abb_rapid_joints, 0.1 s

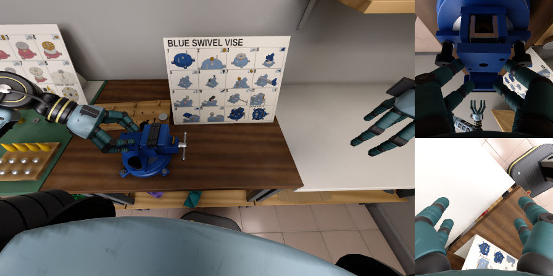R joints 133 76 -111 111 -73 106 71, 397 -348 180, 0 0 -100, -82 58 0, 96, tips 19 -56 131, 19 56 131, -19 56 131, -19 -57 131. L joints 116 117 -104 134 -56 81 32, 306 283 118, 15 -66 -73, 98 21 1, 51, tips 18 33 131, 19 -34 131, -19 -22 130, -19 22 130. Torso joints 617. Base. Camera 122 14 455, 55 11 -83, 19 -98 0
T_ROB_R: MoveAbsJ [132.6,76.1,-110.6,111.5,-73.2,105.9,71.1], vmax, fine, tool0;
T_ROB_R: g_MoveTo 95.8;
T_ROB_R: Set_thumb [18.5,-56.3,131.3];
T_ROB_R: Set_index [18.6,55.7,131.1];
T_ROB_R: Set_middle [-18.6,55.5,131.0];
T_ROB_R: Set_ring [-18.6,-56.8,130.8];
T_ROB_L: MoveAbsJ [115.7,117.1,-104.2,134.0,-56.0,81.1,31.7], vmax, fine, tool0;
T_ROB_L: g_MoveTo 51.4;
T_ROB_L: Set_thumb [18.2,33.4,131.1];
T_ROB_L: Set_index [18.6,-34.2,131.3];
T_ROB_L: Set_middle [-18.6,-22.2,129.6];
T_ROB_L: Set_ring [-18.6,22.5,129.7];
Set_torso [617.4];
Set_base [0.0,0.0,0.0];

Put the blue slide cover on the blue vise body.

T_ROB_R: g_MoveTo 95.9;
T_ROB_R: Set_thumb [18.5,-56.4,131.3];
T_ROB_R: Set_index [18.6,56.3,130.8];
T_ROB_R: Set_middle [-18.6,55.8,131.0];
T_ROB_R: Set_ring [-18.6,-56.5,130.9];
T_ROB_L: MoveAbsJ [115.4,117.2,-104.5,134.0,-56.3,80.8,31.4], vmax, fine, tool0;
T_ROB_L: g_MoveTo 36.4;
T_ROB_L: Set_thumb [18.2,27.5,131.2];
T_ROB_L: Set_index [19.6,-24.2,130.3];
T_ROB_L: Set_middle [-18.6,-25.3,130.6];
T_ROB_L: Set_ring [-18.6,25.5,130.7];
Set_base [0.0,-0.1,0.0];
